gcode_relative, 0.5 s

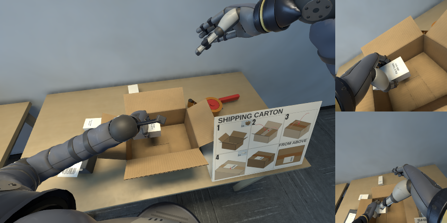R 511 10 496, -8 74 -66, 100 3 -9, 96, tips 15 -12 123, 21 106 124, 4 106 125, -13 107 122, -28 104 102. L 425 161 148, 6 -18 -98, -94 -33 0, 49, tips 15 -18 124, 21 -81 125, 4 -82 125, -12 -82 121, -28 -83 109. Base. Head 12 53. Camera 123 15 693, 59 12 -80, 20 -98 0

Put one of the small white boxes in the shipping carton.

T2 G91 G1 X-0.2 Y0.8 Z-77.3 A0.0 B0.0 C0.0 S33.9
